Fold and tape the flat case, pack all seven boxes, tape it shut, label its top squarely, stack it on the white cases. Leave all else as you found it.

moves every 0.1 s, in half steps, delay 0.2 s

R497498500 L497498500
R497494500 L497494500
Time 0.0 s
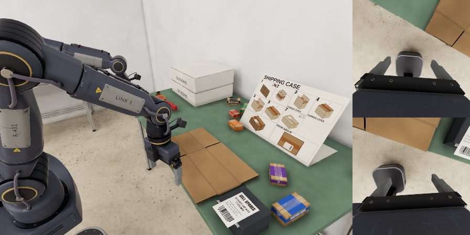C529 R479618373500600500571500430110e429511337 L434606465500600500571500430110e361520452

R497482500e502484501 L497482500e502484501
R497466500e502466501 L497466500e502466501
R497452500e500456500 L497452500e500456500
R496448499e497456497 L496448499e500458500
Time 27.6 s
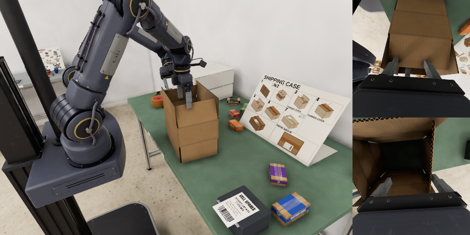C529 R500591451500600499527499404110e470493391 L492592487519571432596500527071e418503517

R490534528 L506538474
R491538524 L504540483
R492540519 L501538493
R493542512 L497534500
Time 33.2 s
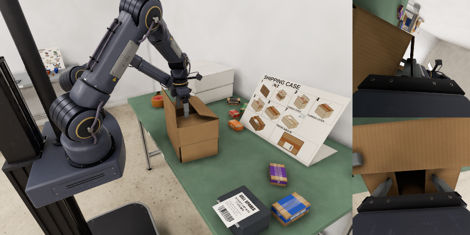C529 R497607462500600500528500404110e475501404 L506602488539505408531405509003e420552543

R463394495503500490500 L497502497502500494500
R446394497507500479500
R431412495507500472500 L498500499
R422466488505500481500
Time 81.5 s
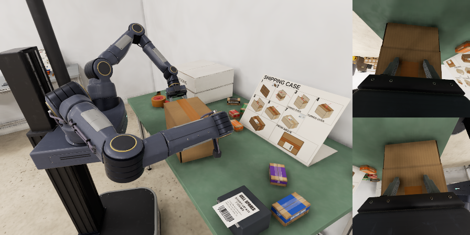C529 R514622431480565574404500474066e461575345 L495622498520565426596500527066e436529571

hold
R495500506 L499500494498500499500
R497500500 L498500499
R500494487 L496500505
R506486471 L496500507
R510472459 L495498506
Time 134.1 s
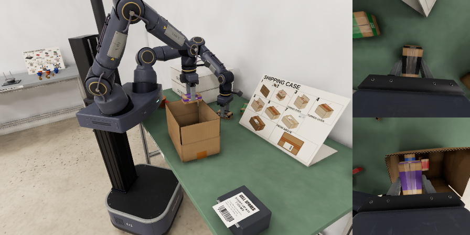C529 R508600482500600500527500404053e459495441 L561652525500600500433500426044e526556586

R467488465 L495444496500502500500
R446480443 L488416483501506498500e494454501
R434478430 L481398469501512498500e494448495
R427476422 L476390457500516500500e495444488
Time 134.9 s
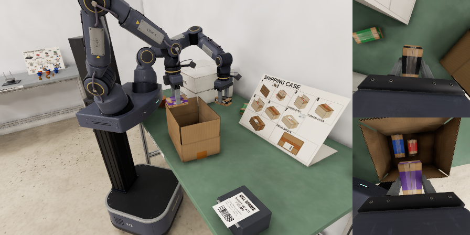C529 R489594460501600500527500404053e437487431 L555622516501600500425501434044e524541584

R427476422 L466400444500516500500e497460466
R427476425 L461416434500514500500e501470454
R431476427 L457434420500514500500e506478440
R443480440 L450458407500516500500e511490426
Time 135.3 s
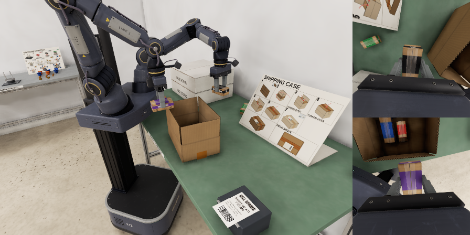C529 R473589444501600500527500404053e415483430 L548600504501600500417501444044e523530578

R458486457 L447478401500516500500e515500416
R478492477 L445494400500516500500e513506412
L445502400499516502500e508510408
L443508399499516502500e504514407
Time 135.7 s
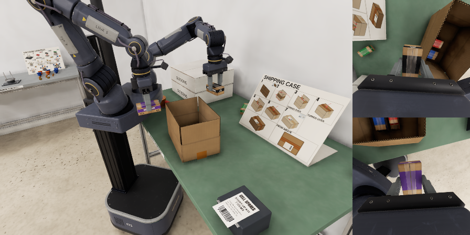C529 R462585433500600500527500404053e398482435 L538593484501600500411501454044e525527563

L442512398498516499500e499518403
L442516400498516499500e493522401
L447520407500514500500e487524406
L456518422500512500500e485522420
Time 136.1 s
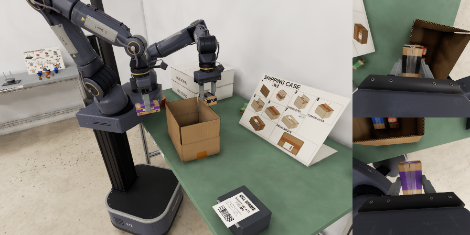C529 R462585432500600500527500404053e397482435 L525595462500600500406500465044e525530542

L468512445498510499500
L483506473
hold
hold
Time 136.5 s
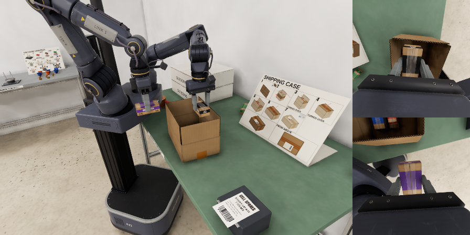C529 R462585432500600500527500404053e397482436 L517599446500600500404500473044e522534525

hold
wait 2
R499498504
L499498504
R499498504
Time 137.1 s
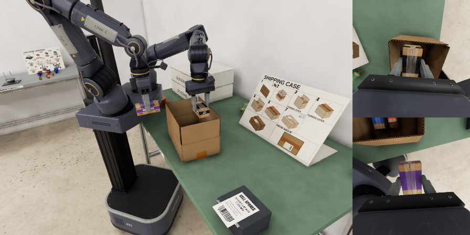C529 R462585432500600500527500404053e397482435 L517599446500600500404500473044e522534524

hold
hold
L499518502
L499546502
L500576503
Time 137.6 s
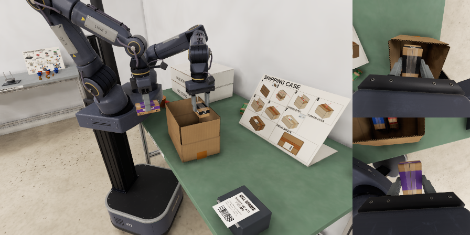C529 R462585432500600500527500404053e398482435 L517599446500600500404500473044e522534524

L500594503e512552495
L497604503e512560492
L497606503e509562489
L497604503
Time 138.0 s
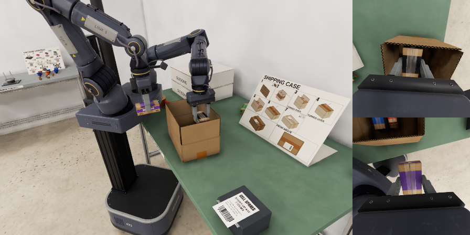C529 R462585432500600500527500404053e398482435 L517614446500600500404500473044e524541523

L497602503
L500588503
L500566503e499544492
L500546503
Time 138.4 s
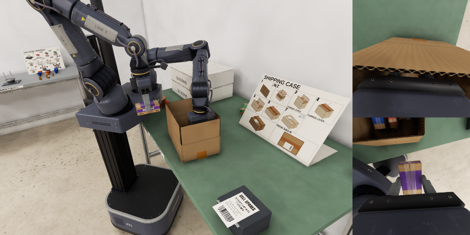C529 R462585432500600500527500404053e398482435 L517638447500600500404500473044e525554520

L499528502500500500515
L499510502500500500508
hold
hold
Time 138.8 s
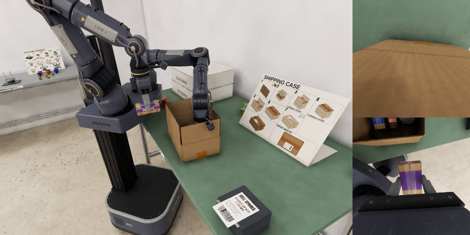C529 R462585432500600500527500404053e397482436 L517649447500600500404500473044e525561519

hold
hold
hold
hold
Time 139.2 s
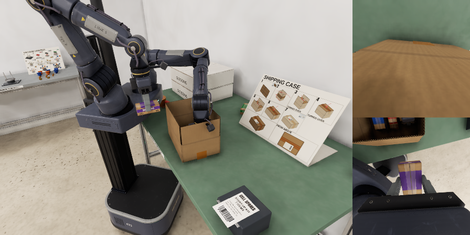C529 R462585432500600500527500404053e397482435 L517650447500600500404500473052e525561519

L499474502
L499442502
L499408502e503448513
L499388502e502442517
L500376503e497434516
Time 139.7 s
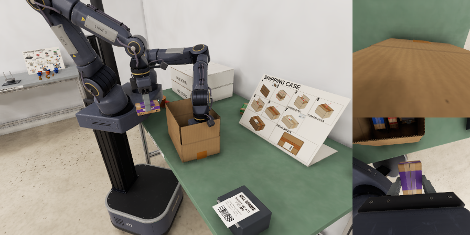C529 R462585432500600500527500404053e397482435 L517642447500600500404500473052e525557520

R502498504 L499374502500496500514e494438516
R514502517 L501376506500478500500
R530508535 L509382515500458500500
R549514556 L535416542500446500500
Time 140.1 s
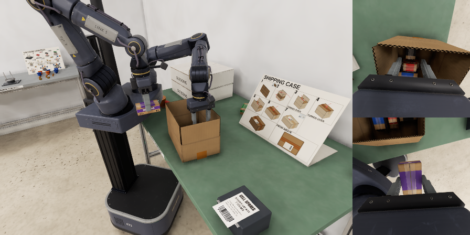C529 R463585433500600500527500404053e398482435 L517615447500600500405500470052e525544523

R564520573 L561454574500442500500e511468574
R569522580 L576484594502442501500e517486586
R569522583 L581494600499438502500e514488590
R569520580 L577500598500440500500e508490584
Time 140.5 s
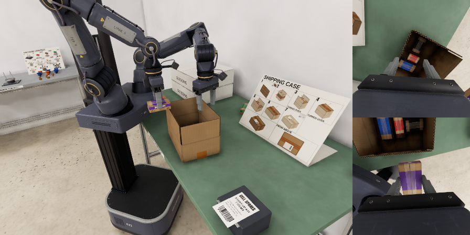C529 R474589445500600500527500404053e411483430 L526600457501600500424500435066e524532533

R568520577 L577500595500442500500
R567520576 L577498595500440500500
R568522577 L580498597500440500500e495492569
R568522577 L579498596500442500500e494498560
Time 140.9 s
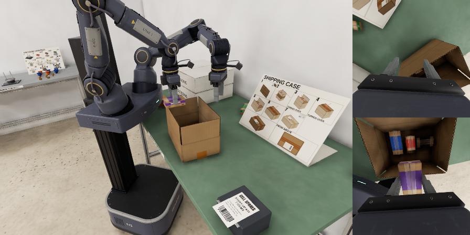C529 R490594462500600500527500404053e434486430 L544600478500600499460500408066e526530552

R565520575 L577500595500440500500e494500552
R553516562 L579502596501438498500e493500546
R537510541 L576510594501442498500e498508537
R517504520 L572524588500442500500e501518530
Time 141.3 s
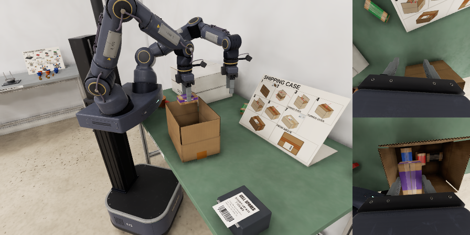C529 R505599478500600500527500404053e454493437 L562600499500600500504500400066e525528566

R505502507 L572540588500440500500e505528525
L569554583501440498500e510538519
R497498497 L566564580501442498500
L563568575500442500500
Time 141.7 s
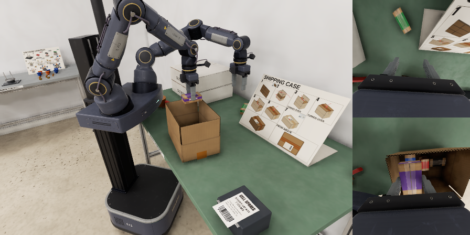C529 R509600482500600500527500404053e460495441 L578607518500600500547500412066e525531573

L560566575500442500500
L548554561501452498500
L534538544501466498500
L516518521501482498500
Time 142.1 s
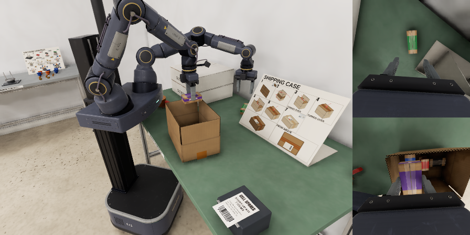C529 R509600482500600500527500404053e460495441 L592621534499600500579500439066e528541575

L503504505
hold
hold
hold
hold
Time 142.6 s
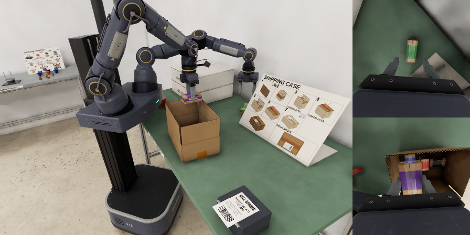C529 R509600482500600500527500404053e460495441 L596625538500600500586500449066e529546574

L498496496
R497498497 L497496495
hold
R497498497
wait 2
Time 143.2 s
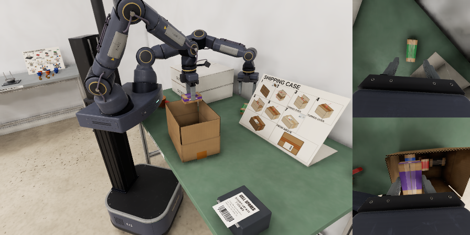C529 R508600482500600500527500404053e460495441 L596625538500600500586500449066e529546574

R493520502 L497514497e502518501
R488548505500498500500 L498534499
R491578505 L500556500
R495598503 L500566500
R497608500 L498568499
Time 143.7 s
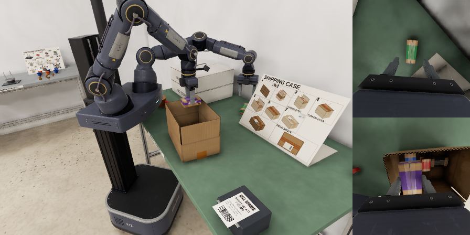C529 R507607482500600500528500404053e462497442 L596630538500600500586500449066e529549574

R498608499 L497564500
R497590497 L498552499
R496574499 L497544500
R497548500 L498530499
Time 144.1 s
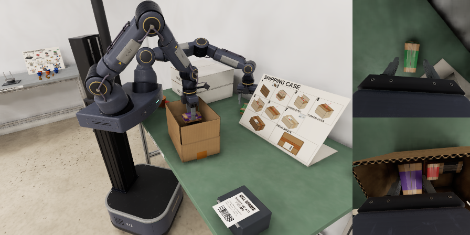C529 R507630483499600500528500404053e474507447 L596645538500600500586500449066e531557572

R497530500 L496520499
R498512499
L497500500
hold
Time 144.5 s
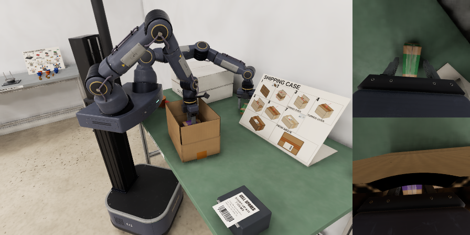C529 R507639483500600500528500404053e480514452 L596651538500600500586500449066e531562570

R497504497500500500514 L498498499500500500464
R497504497500500500509
hold
hold
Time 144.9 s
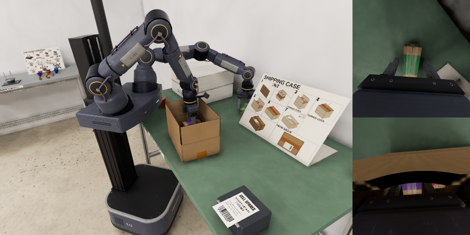C529 R507639483500600500528500404053e480514451 L596651538500600500586500449064e531562570

hold
hold
hold
hold
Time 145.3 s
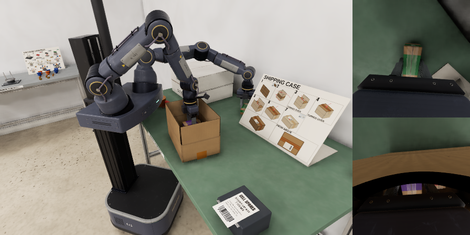C529 R507640483500600500528500404062e481514452 L596652538500600500586500449039e531562570

R498472499e490490484 L498472499e499492507
R498444499e475472474 L495444496498504499500
R497414500e459454468 L482416488498520499500
R496394499500500500504 L467400478500538500500
R497382497500502500500 L456392469502548501500
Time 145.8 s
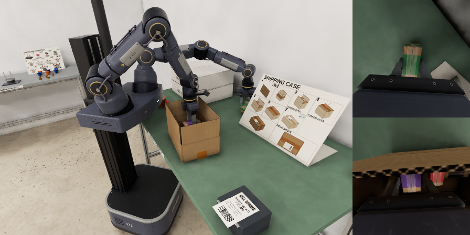C529 R507634482500600500528500404062e478511449 L596646538500600500585500448039e531559572

R498382493500506500500 L450394464502554501500
R496400471498510499500 L448398462500554500500e481436513
R493422442497514497500 L448400462499552502500e481444510
R490456411497518497500 L447400461500552503500e481448505
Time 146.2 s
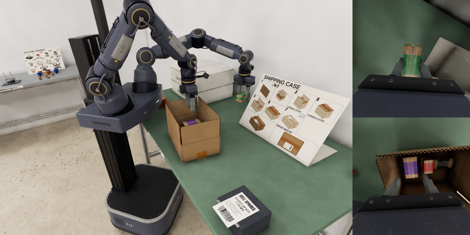C529 R507610482501600500526500403062e464498443 L588625532501600500564500423039e527542577

R488484389497520497500 L445400457502554501500e479448501
R486500382498518496500 L439412452500552500500e481452498
R487500380498518496500 L428422446500552500500e481456495
R487498380498520496500 L418446440500552500500e486468491
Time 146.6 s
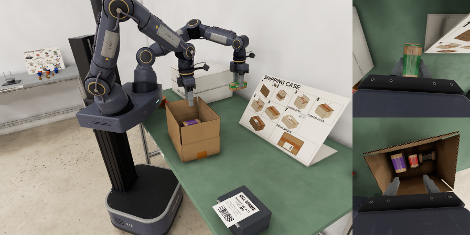C529 R505600465503600498514498401066e451492434 L577604524500600500529500404039e522530579

R487498380497520497500 L410468433500552503500e493478486
R487500380497518497500 L405486429500554503500e498486480
R487500380497518495500 L404494428500554500500e503492474
R487498380497520495500 L404498428500552500500e507498469
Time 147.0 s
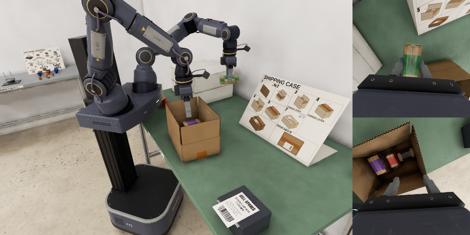C529 R503600439505600496500496400066e442491426 L560592511500600500491500400039e519522578

R487498383498520496500 L404498431499552502500e511500462
R487500380498518496500 L404500431499552502500e511502455
R487498383498518493500 L407498431500552500500e512504448
R487498383498518493500 L404498431500552500500e513506438
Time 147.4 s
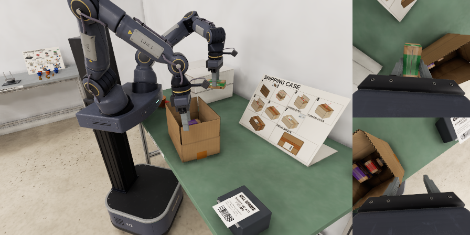C529 R500600410507600494484495401066e434492418 L537591494500600500448500415039e520520569

R487498383498518496500 L407498434500550500500e512508435
R487504383498518496500 L425498446499542502500
R487510383498520493500 L444498461499530502500
R488520389499520494500 L471498481500514500500
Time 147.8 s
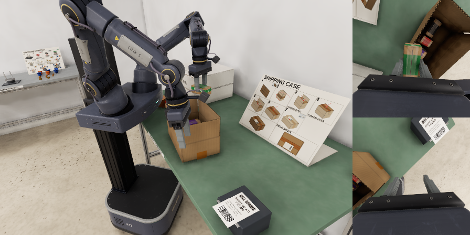C529 R497600388510599492473495404066e432495413 L519591482501600500423501436039e522521559

R488528389498518496500 L488498495500506500500
R488542392497518495500
R490550396498520493500
R490554399498520493500
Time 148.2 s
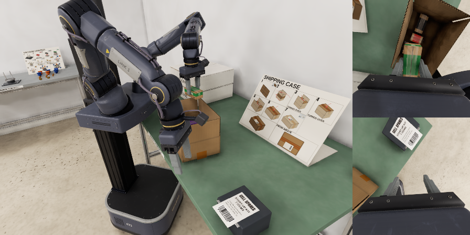C529 R495604363512599490459496409066e433502405 L511591476501600500414501448039e522521553

R490554399499518494500
R489554397499518494500
R491552404498518493500
R492542421498514493500
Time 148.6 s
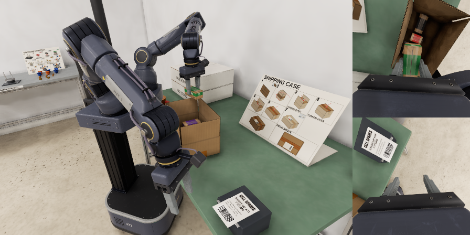C529 R493616340515598488446498416066e437516394 L511591476500600500414500449039e522521553

R495528447498510496500
R497512472
R498504493498502499500
hold
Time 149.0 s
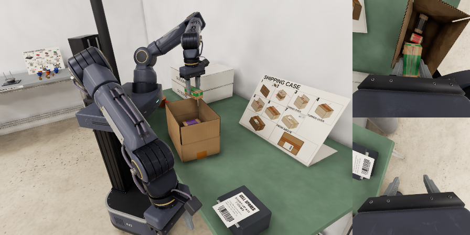C529 R491626323517598486438500422066e438532386 L511591476500600500414500448039e522521553

hold
R500496503
hold
L500500503
L501500506
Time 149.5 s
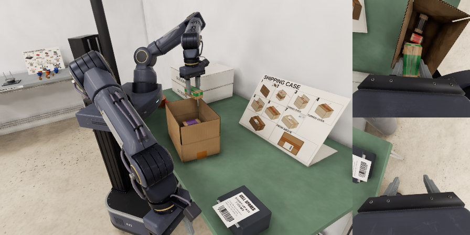C529 R491626321518597486437500422066e438533386 L512591476500600500414500448039e522521553

L501500506
hold
hold
B500499502
